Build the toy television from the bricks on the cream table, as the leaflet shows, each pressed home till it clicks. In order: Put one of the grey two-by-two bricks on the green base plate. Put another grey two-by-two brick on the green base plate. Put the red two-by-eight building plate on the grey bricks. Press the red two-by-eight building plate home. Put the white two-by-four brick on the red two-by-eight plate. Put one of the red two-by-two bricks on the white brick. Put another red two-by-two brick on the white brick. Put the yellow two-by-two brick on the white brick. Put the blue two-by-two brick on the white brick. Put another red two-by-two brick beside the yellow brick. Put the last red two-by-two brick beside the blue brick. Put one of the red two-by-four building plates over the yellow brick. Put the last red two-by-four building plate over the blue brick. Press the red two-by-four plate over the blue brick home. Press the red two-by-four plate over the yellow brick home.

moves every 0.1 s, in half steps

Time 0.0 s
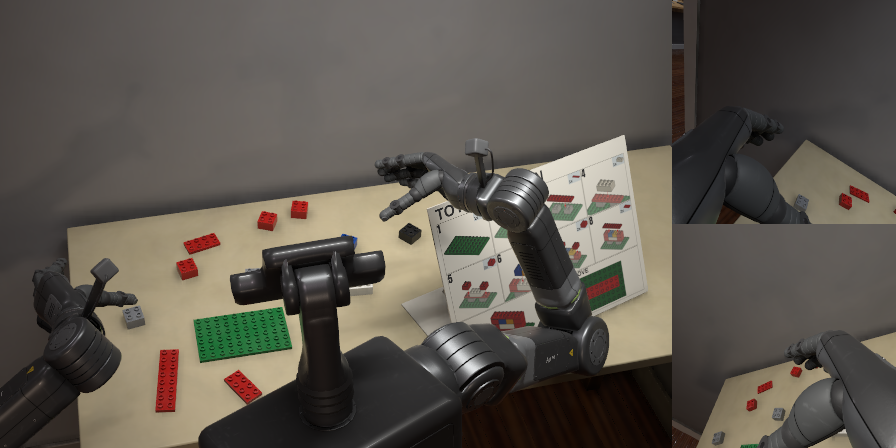C543 R528747538410543498498501600096t515488623i521606624m504606625r487607622l472604602e605798506 L423753489527556579591512460096t515512623i521394624m504394625r487393622l472396602e380770399

R500498498 L500498498
R500490498 L500490498e503504507
R501476496502500500500e500480498 L501474496502500500500e511510516
R501456494e503462496 L501456494e520508524
R501442494e505446497 L503442494e525500529
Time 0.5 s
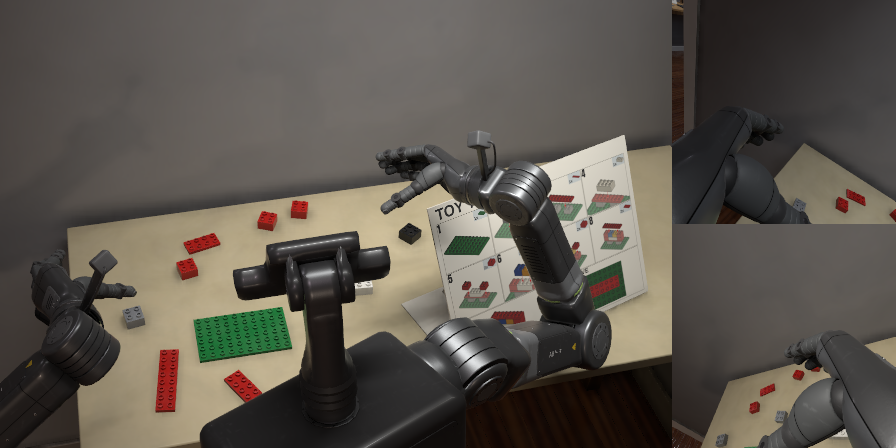C543 R528742538410543498498500600096t515488623i521606624m504606625r487607622l472604602e605794506 L423747489527555579591513460096t515512623i521394624m504394625r487393622l472396602e381771402

R501438496e507438495 L501440496e527490528
R500446498e505444493 L498448500e526488521
R498454500e504452491 L498456502e528490515
R496462501e500460490 L498464502e530496512
R495474503498500500500e496472487 L496476501e533506510
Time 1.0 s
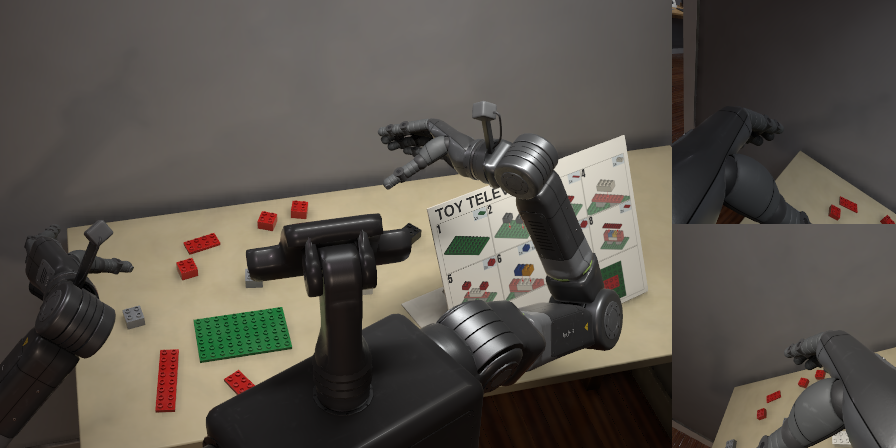C543 R528730538410543498498500600096t515488623i521606624m504606625r487607622l472604602e607781504 L423735489527555579591513460096t515512623i521394624m504394625r487393622l472396602e388768407

L496492501498500500500e526518513
R498498502 Le516516511
hold
hold
hold
hold
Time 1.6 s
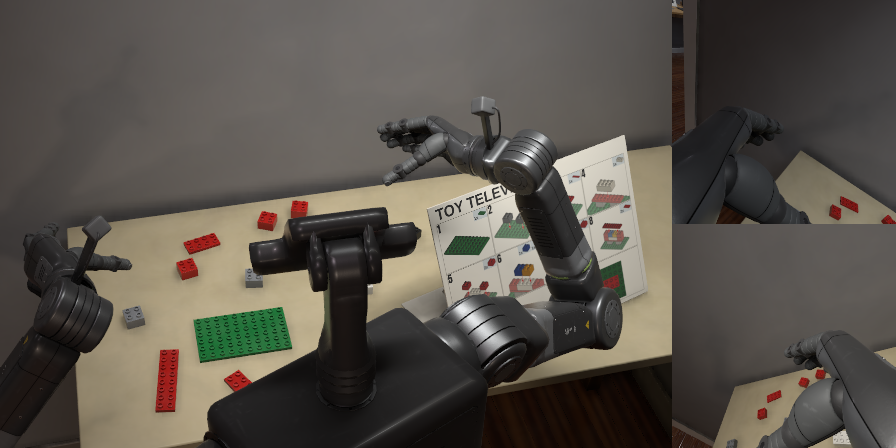C543 R528730539410543498498501600096t515488623i521606624m504606625r487607622l472604602e606780503 L423735489527556578591512460096t515512623i521394624m504394625r487393622l472396602e391771409

B502495495
B505484485
B509469473
B513457462
B516449454
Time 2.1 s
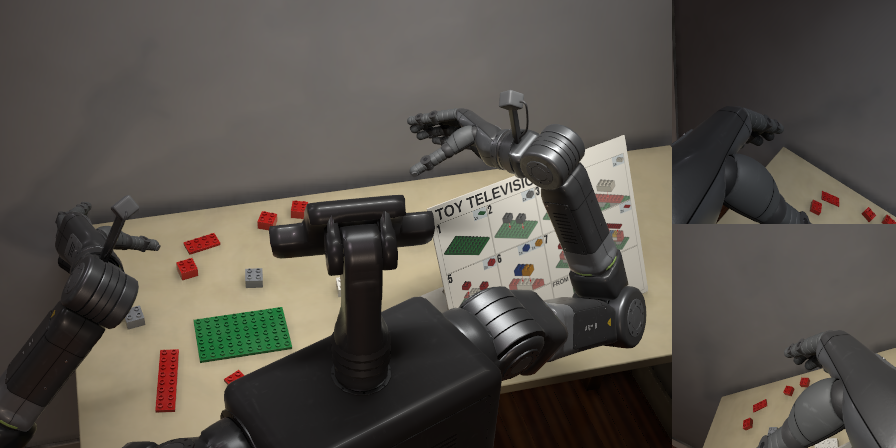C543 R543729546410543505505500600096t515488623i521606624m504606625r487607622l472604602e619780506 L435735504533555576588512453096t515512623i521394624m504394625r487393622l472396602e399771427

B517444449
B516443450
B515446453
B513454459
B510465468
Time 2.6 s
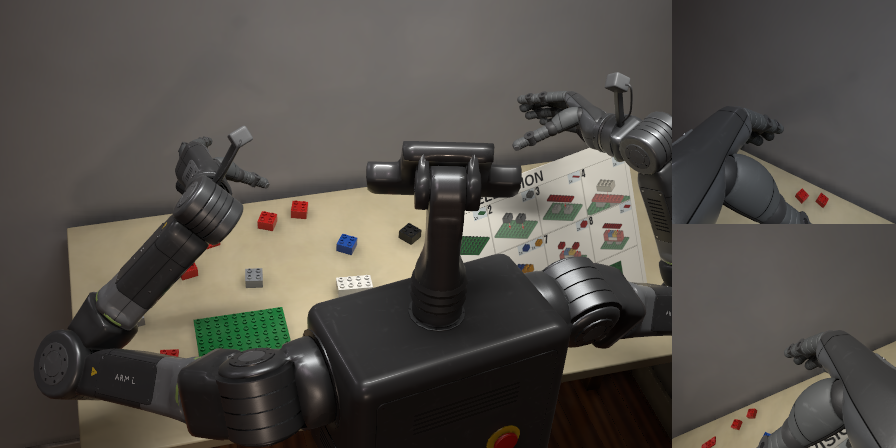C543 R586730562412543520522501597096t515488623i521606624m504606625r487607622l472604602e653779508 L472735540545556569578512439096t515512623i521394624m504394625r487393622l472396602e421771469

B507478479
B503491492
hold
hold
hold
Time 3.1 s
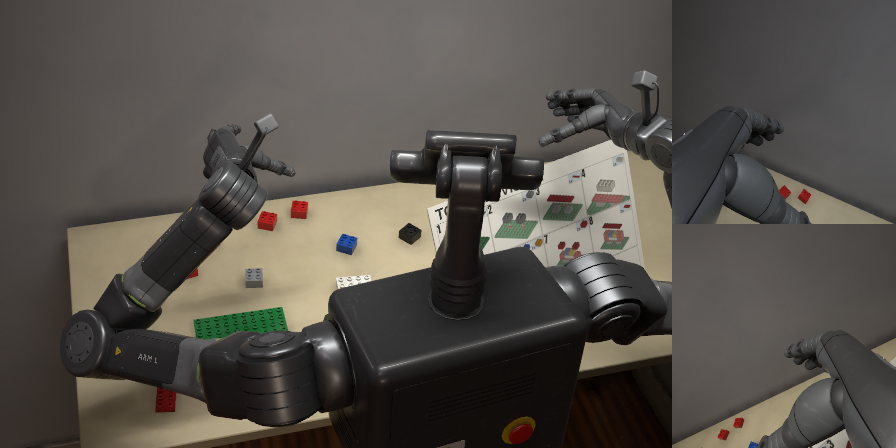C543 R593729563413543523526500597096t515488623i521606624m504606625r487607622l472604602e660779508 L479735545548556568576512436096t515512623i521394624m504394625r487393622l472396602e427771476

hold
hold
hold
hold
hold
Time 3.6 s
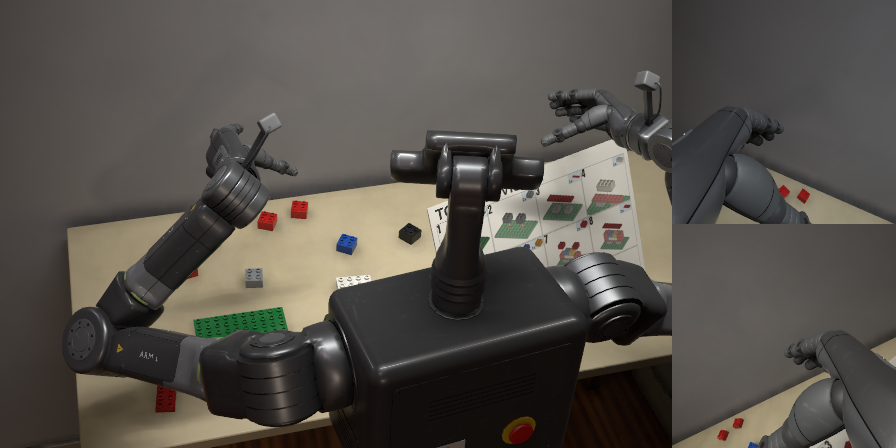C543 R594730564413543523526501597096t515488623i521606624m504606625r487607622l472604602e659779508 L480735546548556568576512436096t515512623i521394624m504394625r487393622l472396602e427771477

E500508
E500524
E500537
E500535
hold
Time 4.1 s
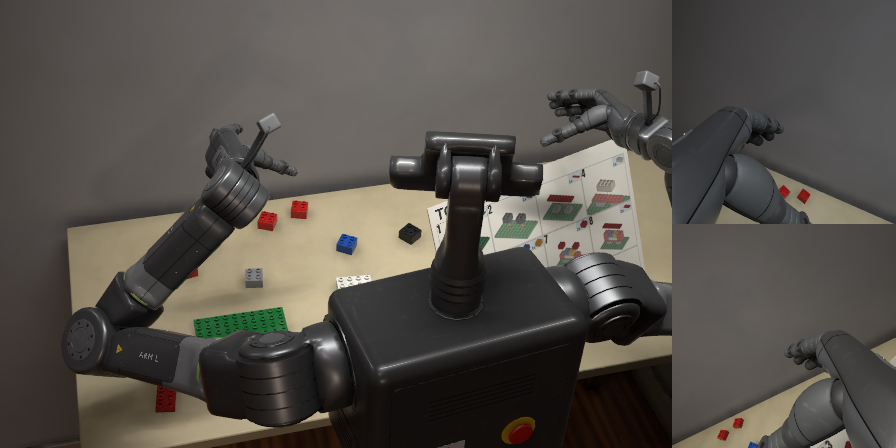C543 R594730564413543523526501597096t515488623i521606624m504606625r487607622l472604602e659779508 L480735545548556568576512436096t515512623i521394624m504394625r487393622l472396602e427771477

hold
hold
hold
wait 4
Li501500500r500511501l500502501
Li502500500m501500500r500542494l502524507
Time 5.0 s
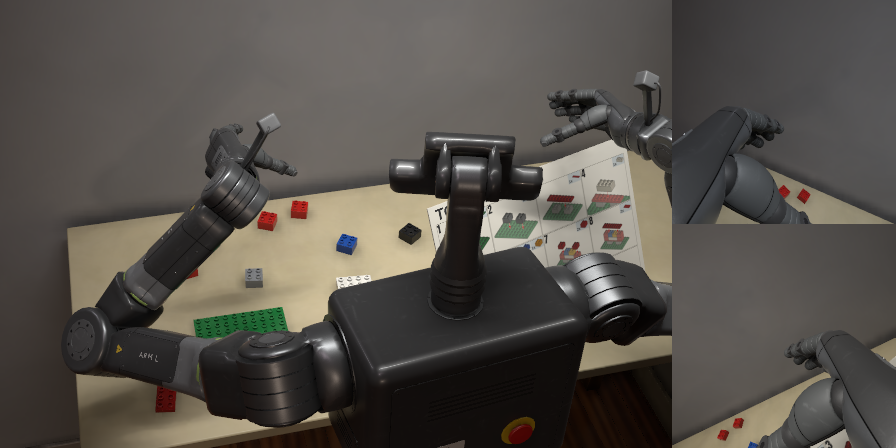C543 R594730564413543523526501597096t515488623i521606624m504606625r487607622l472604602e659779508 L480735545548556568576512436096t515512623i522395624m504394625r487402622l472398604e427771477

Li502500500m502500500r502563467l506554496
Lr503549448l507560468
Ll504536455
Ll501509466
Lr500500496l500499488
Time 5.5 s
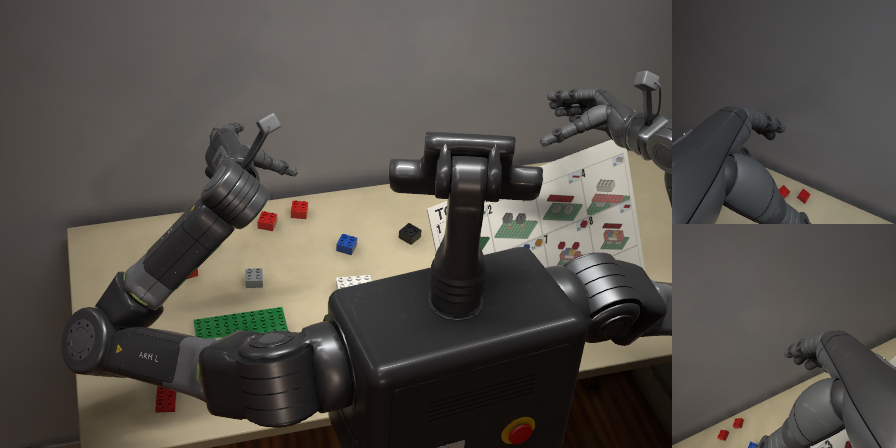C543 R594730564413543523526501597096t515488623i521606624m504606625r487607622l472604602e659779508 L480735545548556568576512436096t515512623i523394624m506394625r490461570l478462564e427771477

Li500502501r500499495l501499494
L501512506498502502500t500494501i500509501m500506500
L501530514495508507500t500489501i500514501m500512500
L502554526489514515500t500488501i501512500m500512500
L501572534486520519500t500488500i501510500m500512500
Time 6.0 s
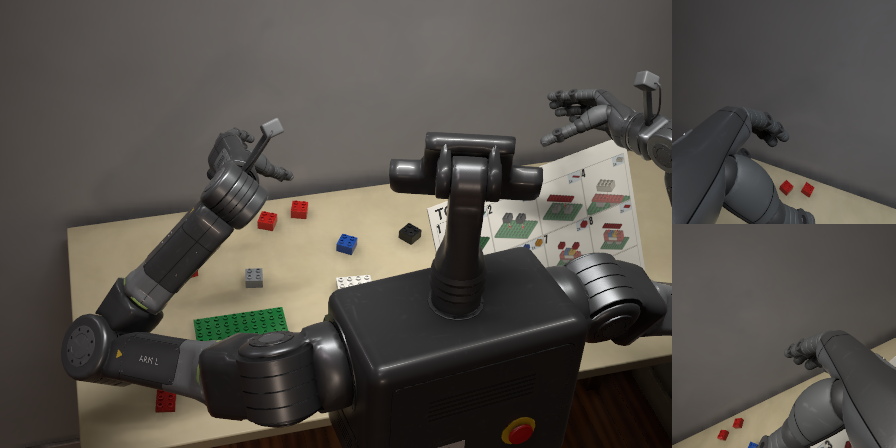C543 R594730564413543523526501597096t515488623i521606624m504606625r487607622l472604602e659779508 L480742549548562562571514431077t515500624i524410626m506406625r490460566l479461559e427773475

L503584538484522524500t500489500i500504500m500511500
L503586536482524526500t500494500i500504500m500505500
L501582534482526528500t500498500i499500500m501500500
L499578530482526528500t500490500i500505500m500504500r500500499l500500499
L496578526482526526500t500498500i500502500m500502500r500499500l500500501
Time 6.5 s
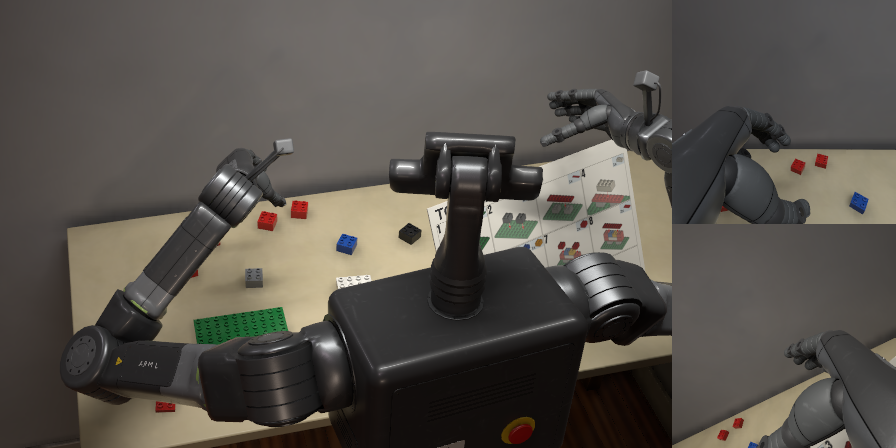C543 R594730564413543523526501597096t515488623i521606624m504606625r487607622l472604602e659779508 L481763556543580541551516416057t515488624i524416626m506415625r490460566l479461559e427776471

L494578523480524526500t500493500i500504500m500505500r500500499l500500499
L490578521480524526500t500503500i500499500m501500500r500500501l500500501
L488578521482526528500m500499500e496492502
L486580519482526526500t500504500
L484582518482526526500
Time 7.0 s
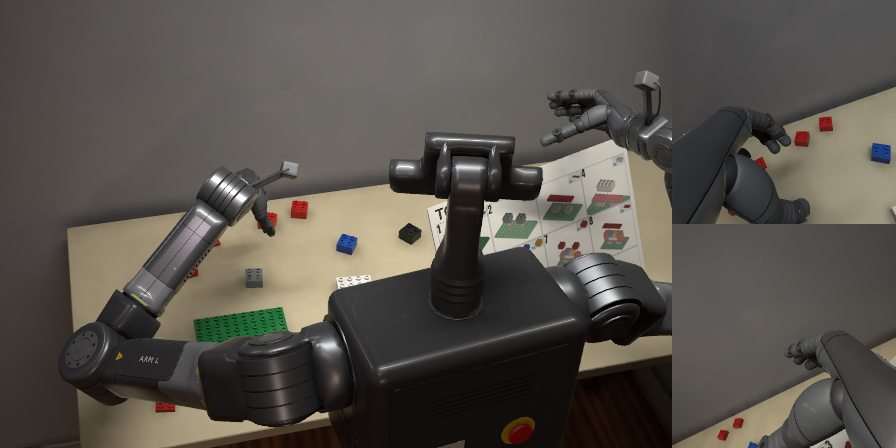C543 R594730564413543523526501597096t515488623i521606624m504606625r487607622l472604602e660779508 L478783561531593519529510405059t515490624i524416626m506416625r490460566l479461560e426776471

L481584514482526526500
L481588512482526528500
L481588508484522526500
L482584504486518519500
L486572501491512513500
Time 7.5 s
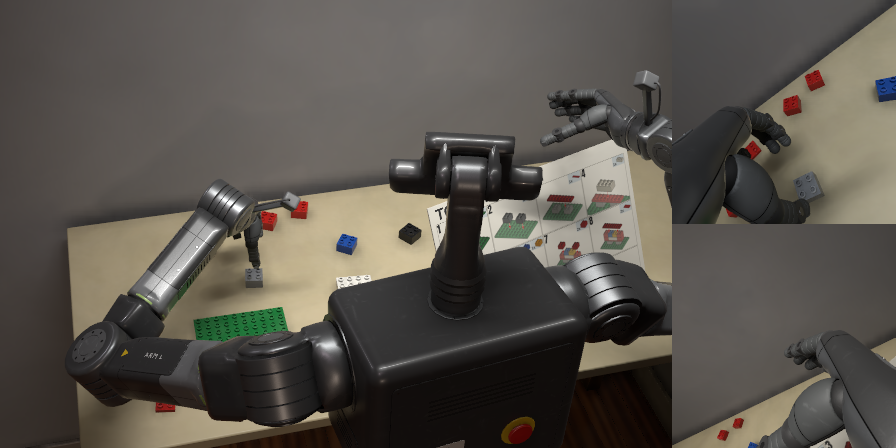C543 R594730564413543523526501597096t515488623i521606624m504606625r487607622l472604602e660779508 L473805563514599502509500400060t515490624i524416626m506416625r490460566l479461560e428777473

L492558501
L496536502
L498516500
hold
L500500498
hold
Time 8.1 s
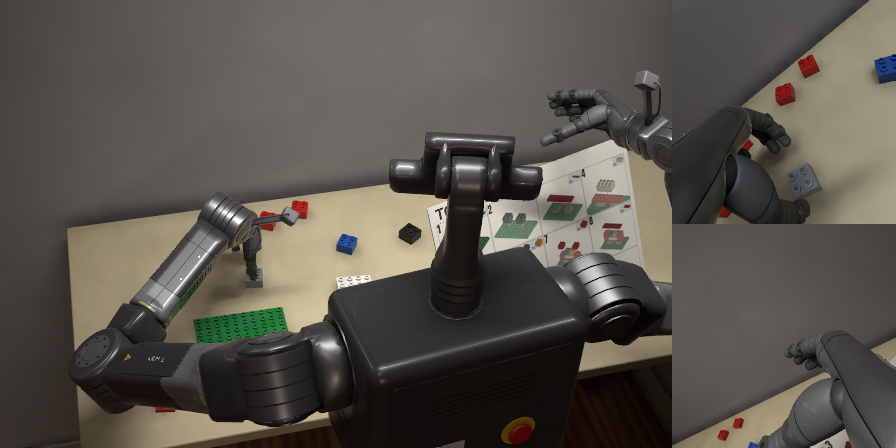C543 R594730564413543523526501597096t515488623i521606624m504606625r487607622l472604602e660779508 L473811563512599501508500400060t515490624i524416626m506416625r490460566l479461560e429780472

hold
hold
L498496498
hold
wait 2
L500520498t500496500i500503500m500503500
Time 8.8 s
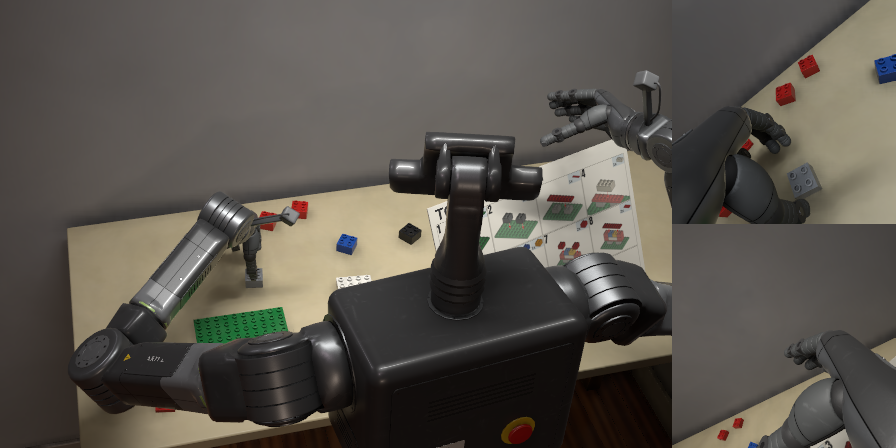C543 R594730564413543523526501597096t515488623i521606624m504606625r487607622l472604602e659779508 L473811563512599501508500400059t515490624i524416626m506416625r490460566l479461560e429780472

L500538498t500495500i500504500m500505500
L500548498t500495500i500504500m500505500
L500538500t500496500i500505500m500505500
L500522500t500496500i500505500m500505500
Lt500496500i500505500m500505500
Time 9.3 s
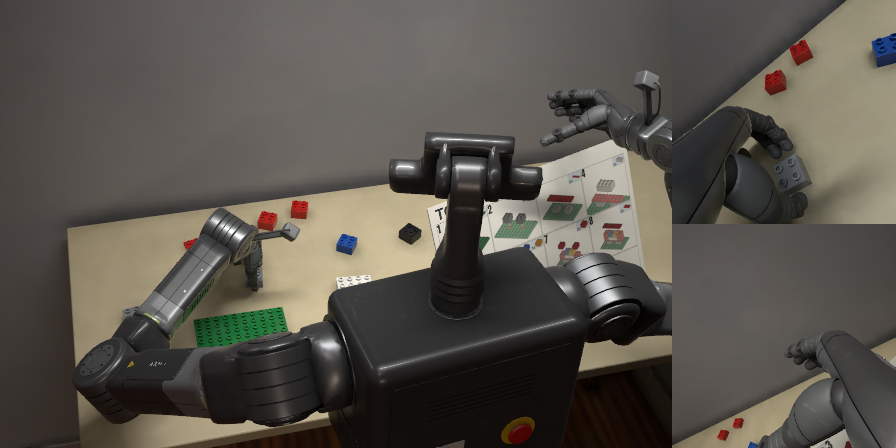C543 R594730564413543523526501597096t515488623i521606624m504606625r487607622l472604602e660779508 L473820563512599501508500400044t515483625i524423626m506424625r490460566l479461560e430783470

Lt500496500i500506500m500505500
L498498498t500496500i500506500m500505500
Lt500496500i500506500m500505500
Lt500496500i500506500m500505500
Lt500496500i500506500m500505500
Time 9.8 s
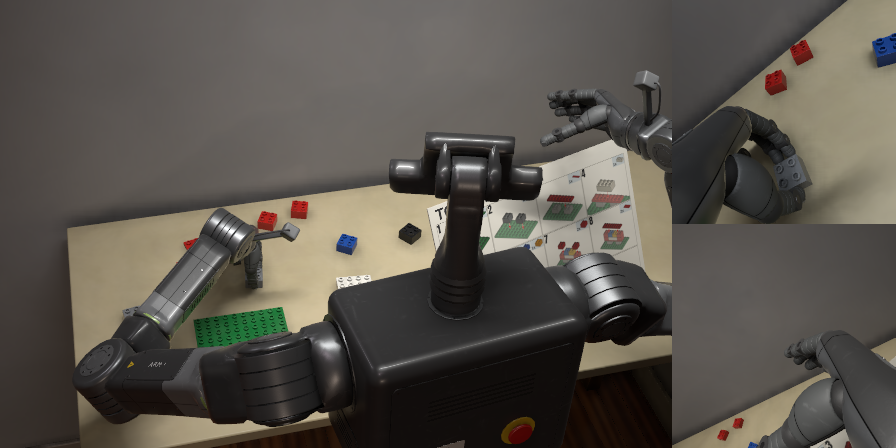C543 R594730564413543523526501597096t515488623i521606624m504606625r487607622l472604602e660779508 L473820563512599501508500400030t515477625i524433626m506432625r490460566l479461560e430783470

Lt500495500i500506500m500505500
Lt500499500i500502500m500501500
Lt501482495i499509497m500507497r500500498l500500498
Lt503466488i498516494m499515493r500500497
Lt505456480i497522491m499520490r500500497l501500497
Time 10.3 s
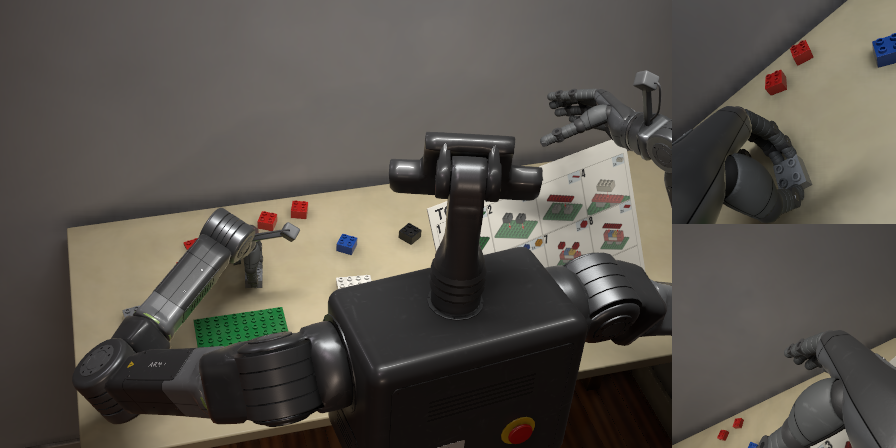C543 R594730564413543523526501597096t515488623i521606624m504606625r487607622l472604602e660779508 L473820563512599501508500400026t515475624i524435626m506434625r490460564l479461558e430783470

Lr500500497
L500488496t505457480i496524491m499521490r500500497l501499497
L501470488500498500500r500500497
L503454468500494500500r500500497l500500498e483482488
L508452437500488500500i497525490r500500497l500500498e475484470
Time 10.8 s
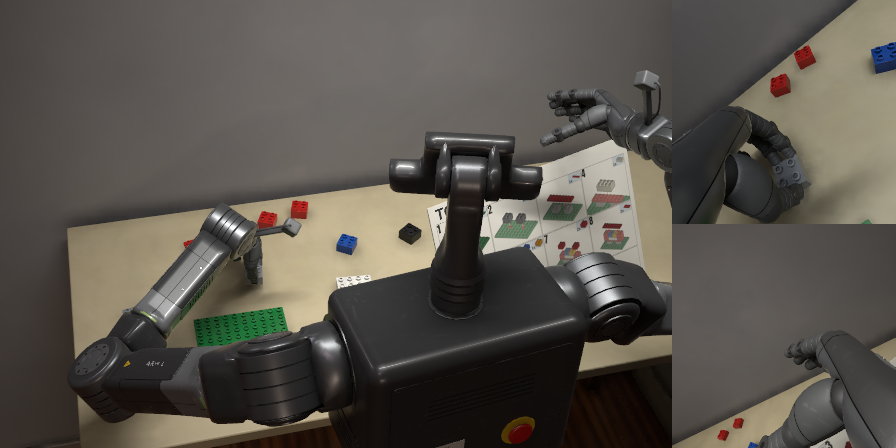C543 R594730564413543523526501597096t515488623i521606624m504606625r487607622l472604602e659779508 L473814559512599501510500401025t515475624i524435626m504434625r491460560l479460554e429782469

L514464408500484500500e473492450
L516482394500480500500r500499498l500499498e476502440
L517498396500482500500
L514512408500484500500
L510522429500490500500r499499499l500499499
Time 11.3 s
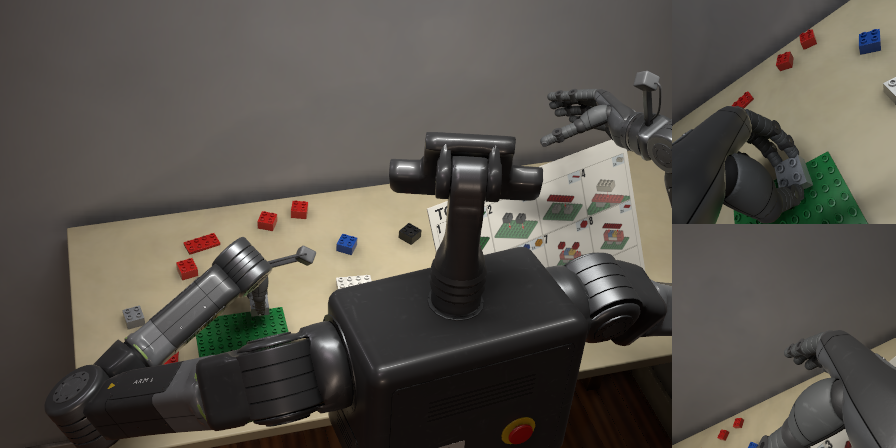C543 R594730564413543523526501597096t515488623i521606624m504606625r487607622l472604602e659779508 L477812537511599504525501403025t515475624i527436626m504435625r491459557l479459552e424782456

L506528451
L504522474
L501512490t506456479i493524490r500499499
L500504498
hold
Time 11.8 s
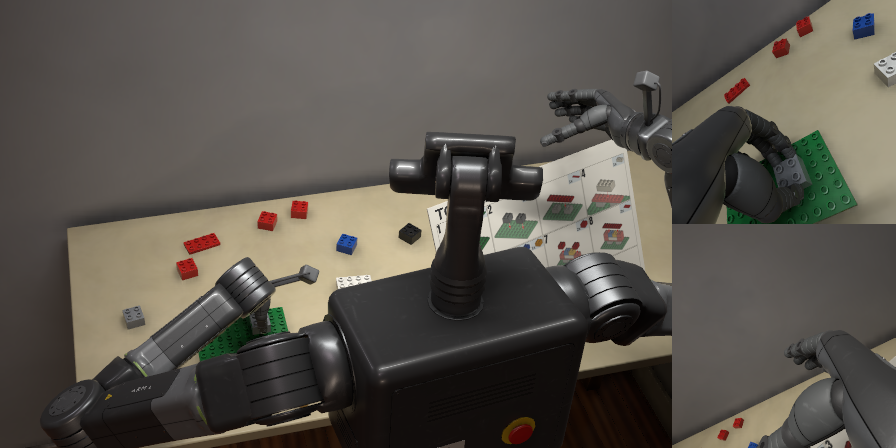C543 R594730564413543523526501597096t515488623i521606624m504606625r487607622l472604602e659779508 L478816532511599504525501403025t515475624i523435626m503435624r490458556l478458551e423783450

hold
hold
hold
L498500500500504500500
L498502502500510500500
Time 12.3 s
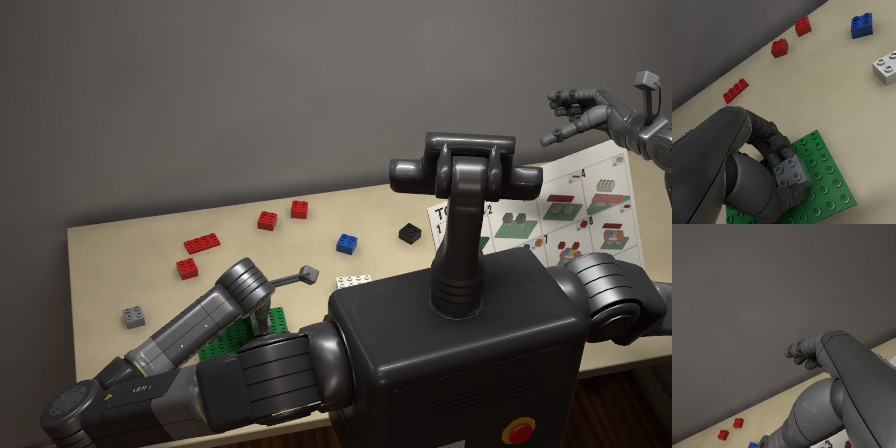C543 R594730564413543523526501597096t515488623i521606624m504606625r487607622l472604602e659779508 L478816532511599504524501403025t516475624i523435626m503435624r490458556l478458551e423783450

L498504502t504457479m502520491r500499500
L498504500
L498504500
L498504500
L498504500t503457480
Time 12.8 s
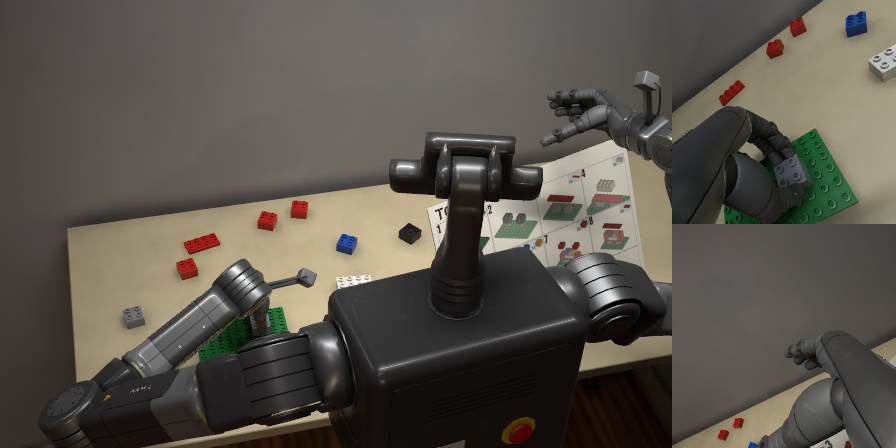C543 R594730564413543523526501597096t515488623i521606624m504606625r487607622l472604602e659779508 L478817532511599504521501402025t516475624i523435626m505435625r490457556l478458551e423782450

L500506500
L500510498
L500516496
L500522496
L502528496
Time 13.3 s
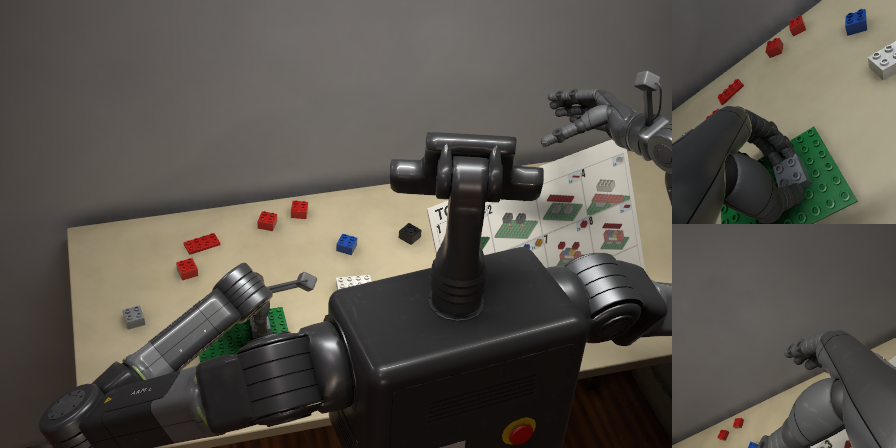C543 R594730563413543523526501597096t515488623i521606624m504606625r487607622l472604602e659779508 L478818532511599505521502402025t516475624i523435626m505435625r490457556l478458551e423783449

L502524496
Lt505457480i497524491
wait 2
L500518496t502476493i499513496m501511496
L500512498t499500500i501500500m500501500
L500506498t500501500i500499500m500499500
L500500500t500501500i499499500m499499500
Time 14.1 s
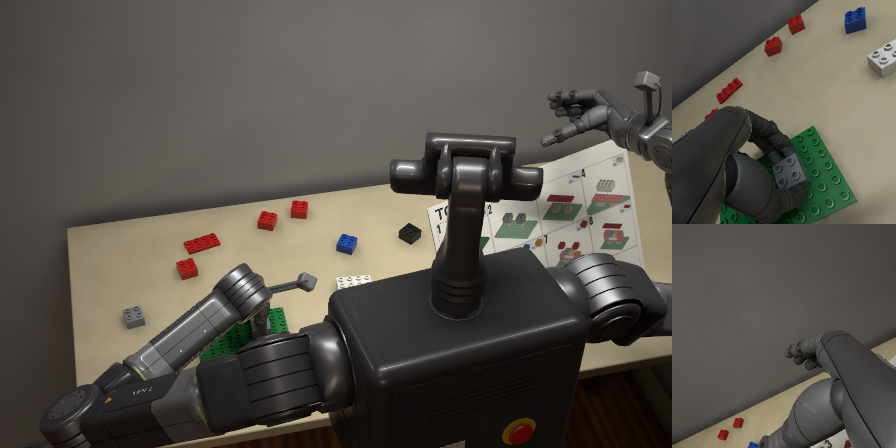C543 R594730564413543523526501597096t515488623i521606624m504606625r487607622l472604602e659780508 L478819532511599504521501402029t516477625i524433626m505433625r490457556l478458551e423783449

Lt500501500i499499500m500499500
L496492500t500502500i500498500m500498500
L488480501t500507499i500492499m500491500r500501502l500501501
L474464502t500511499i500488499m501486500r500502506l500502505
L446458505500496500500t499512500i501486500m501485500r500501505l500501504
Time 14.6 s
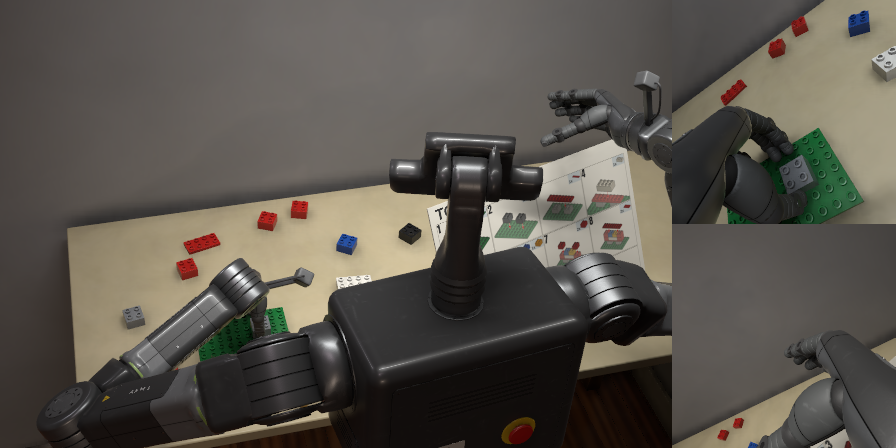C543 R594730564413543523526501597096t515488623i521606624m504606625r487607622l472604602e659779508 L476815532511599504521501402045t516484624i523425625m505424625r490459559l478460553e422781449

L420462505498492498500t499507500m501492500
L396470508498488498500r500500502l500500502e466442461
L388478508500488498500r500500502
L382488509500486500500
L382494509500486500500r500500502l501500502
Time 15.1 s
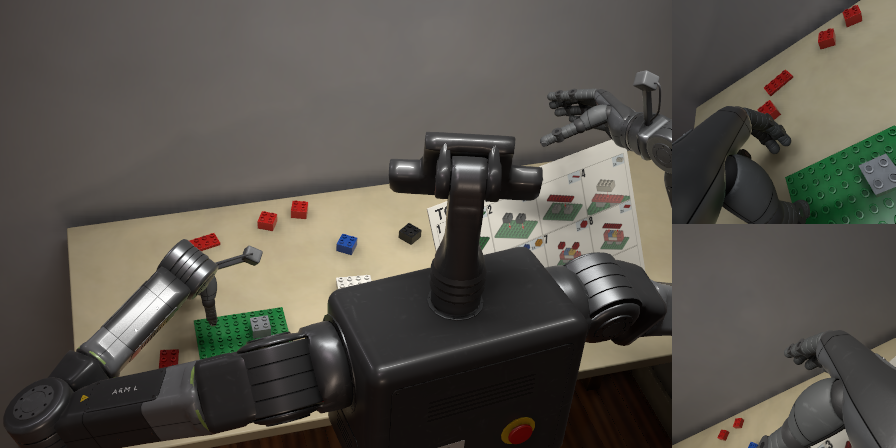C543 R594730564413543523526501597096t515488623i521606624m504606625r487607622l472604602e659779508 L453809534512599504530500404060t515491624i524415626m506416625r490459563l478460557e415769440

L384498509500486500500
L390502508500488500500
L402506507500488500500r500501501l500501501
L416510508
L436512506500494502500r500501501
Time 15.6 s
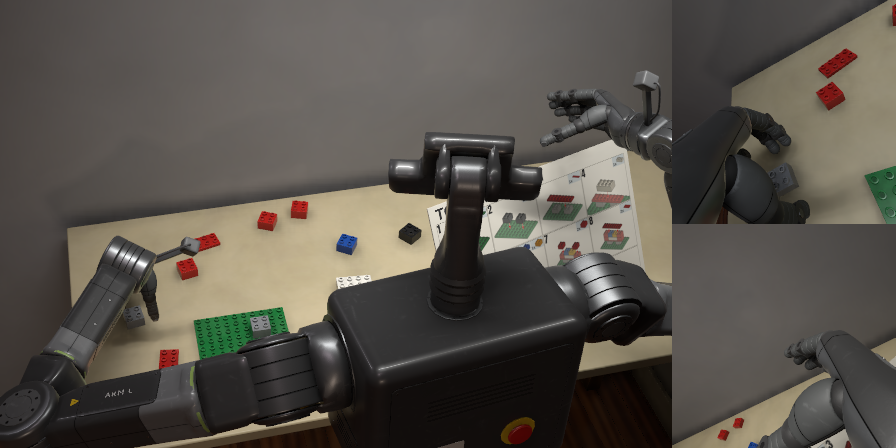C543 R594730564413543523526501597096t515488623i521606624m504606625r487607622l472604602e659779508 L428810536512599505539500408060t515491624i524415626m506416625r490460565l479461559e413764434

L452514504
L474510502
L490504499500500500500
hold
hold
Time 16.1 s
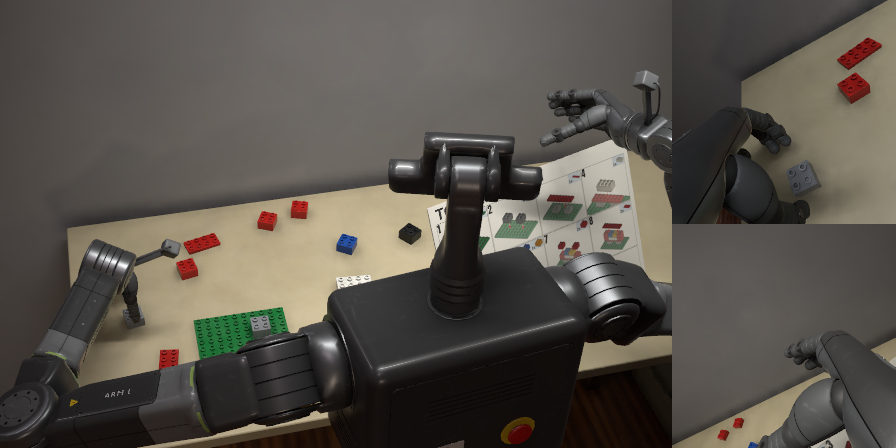C543 R594730564413543523526501597096t515488623i521606624m504606625r487607622l472604602e659779508 L421812536511599505540500408060t515491624i524415626m506416625r490460566l478461559e413763433

hold
hold
L500500502
hold
L500500502
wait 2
L502518502t500494500i500504499m500505500
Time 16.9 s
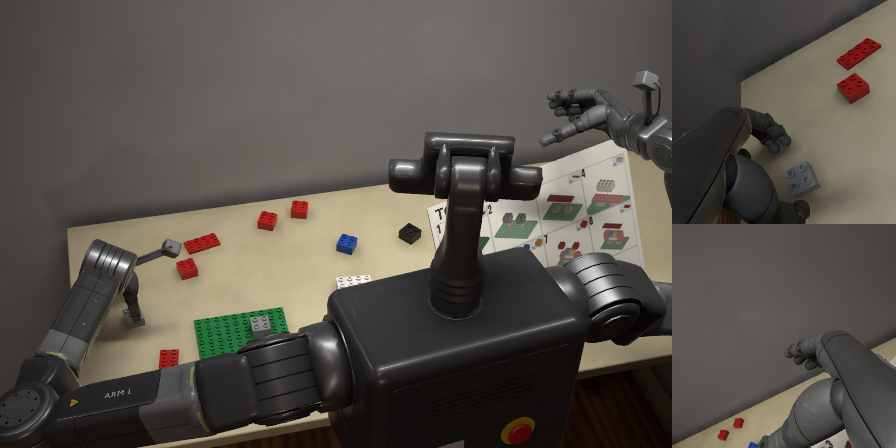C543 R594730564413543523526501597096t515488623i521606624m504606625r487607622l472604602e659779508 L422812537511599505540500408060t515491624i524416626m506416625r490460566l478461559e413764434

L502536504500502500500
L502544502t500494500i500505500m500505500
L498532502t500496500i500505500m500505500
L500520500t500496500i500505500m500505500
Lt500497500i500505500m500505500
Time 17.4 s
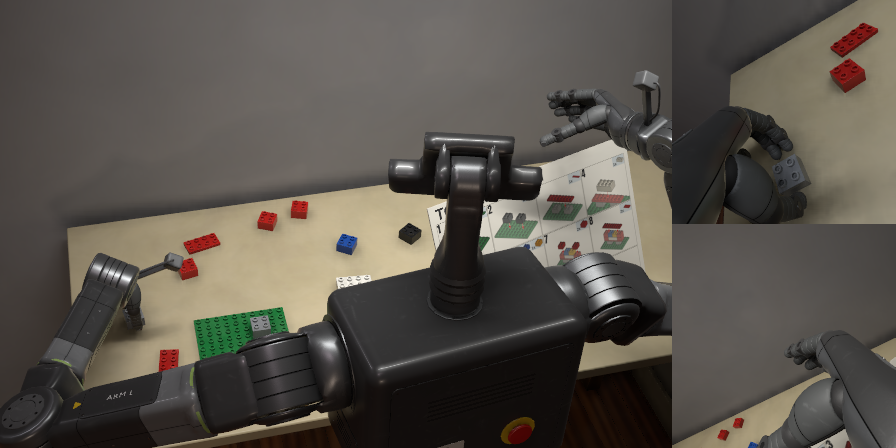C543 R594730564413543523526501597096t515488623i521606624m504606625r487607622l472604602e659779508 L422820537511599505539500408043t515483624i524424625m506425625r490460566l478461559e414767434

Lt500497500i500504500m500505500
Lt500497500i500504500m500505500
Lt500496500i500504500m500505500
Li500504500m500505500
Lt500496500i500504500m500505500
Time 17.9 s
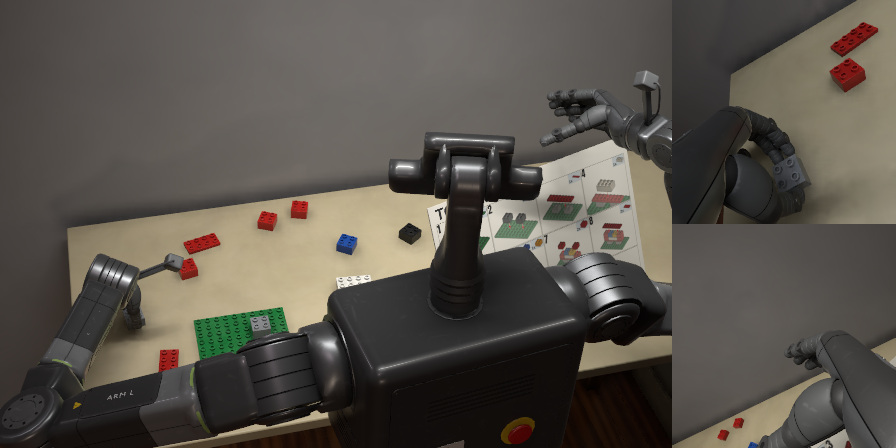C543 R594730564413543523526501597096t515488623i521606624m504606625r487607622l472604602e659779508 L422820537511599505539500408031t515478624i524431625m506433625r490460566l478461559e414767434

Lt500496500i500504500m500505500
Lt500501500i500504500m501500500
Li500504500
Lt501491498i499503499m500505498
Lt502472492i498509497m499513495r500500498l501499498
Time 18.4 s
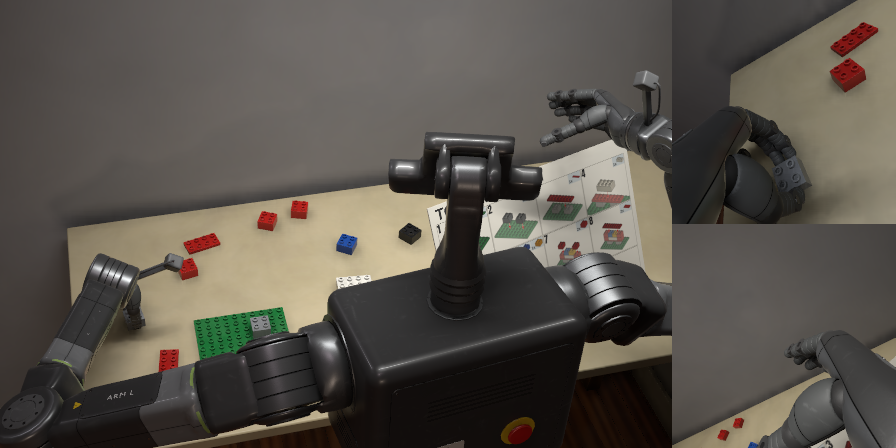C543 R594730564413543523526501597096t515488623i521606624m504606625r487607622l472604602e659779508 L422820537511599505539500408028t515477624i524434625m506435625r490460566l479461559e414767434

Lt504459484i498517494m499519492r500500497
L504490500t505457481i498520492m499521490r500500497l501500497
L512472497i497521492m499522489r500500497l500500498
L532458495500504500500m498523489r500500497l500500498
L559454489500508500500r500500497l500500498
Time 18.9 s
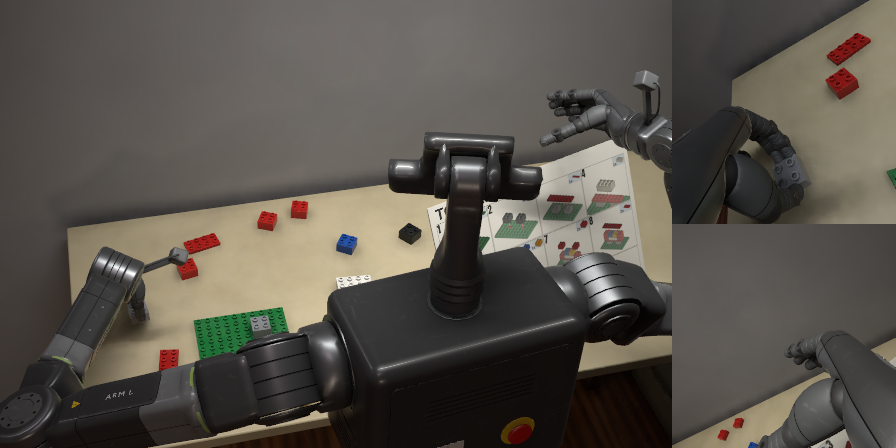C543 R594730564413543523526501597096t515488623i521606624m504606625r487607622l472604602e659779508 L426815536511599505538500407025t515475624i523434625m507435625r490460561l479460555e414765434

L585462484500512500500r500500497l501499498e496490500
L602474479500514500500
L608490478500516500500r500499497l500499498
L608502478500516500500
L599510481500514500500
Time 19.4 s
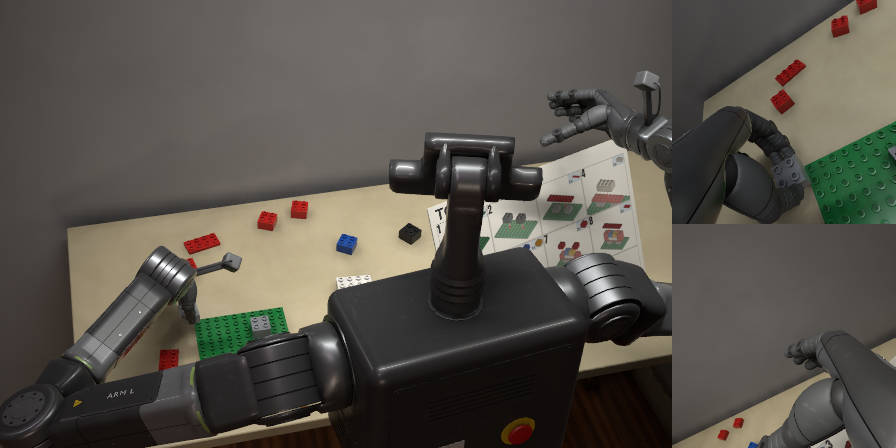C543 R594730564413543523526501597096t515488623i521606624m504606625r487607622l472604602e659779508 L450811531511599504527501404025t515475624i523434625m506435625r491459557l479459552e414767435

L585514484500512500500r499499499l500499498
L563520488
L543522492
L524520496t504458481r500498499
hold
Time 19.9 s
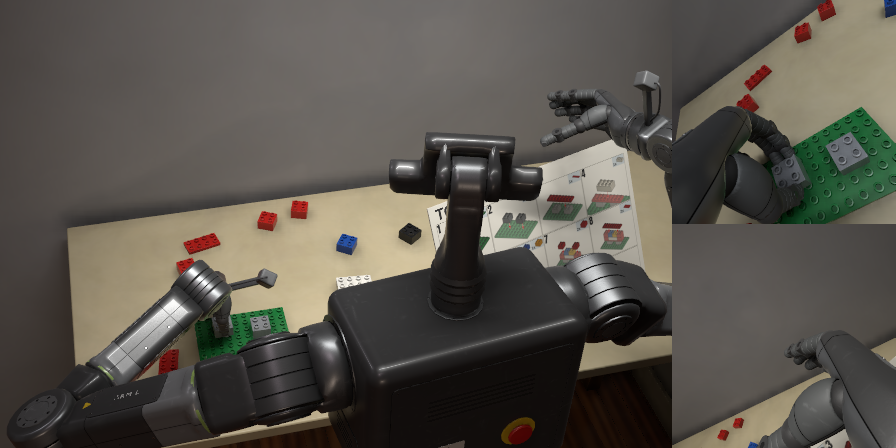C543 R594730564413543523526501597096t515488623i521606624m504606625r487607622l472604602e659779508 L462816529511599503523501403025t515475624i523434625m506435625r490458556l478458551e417773439

hold
hold
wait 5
L500502498500506500500
L500504496500510500500
L500506496
